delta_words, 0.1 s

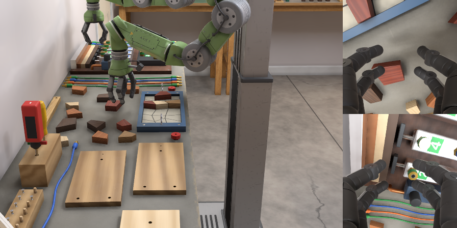R -364 550 2153, 0 100 0, 96 0 26, 38, tips 19 -27 147, 18 27 146, -18 27 146, -18 -27 146. L -181 615 1579, 2 100 0, -42 1 -91, 49, tips 19 33 147, 18 -33 147, -18 -32 147, -18 32 147. Base. Camera 679, 0 40 92, 100 0 0

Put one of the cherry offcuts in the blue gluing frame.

R right 0 tipaway 0 open 1t500500500i500500500m500500500r500500500 L left 56 near 7 cw 8 tipleft 1 close 1t500500500i500499500m500500500r500500500 B500500500
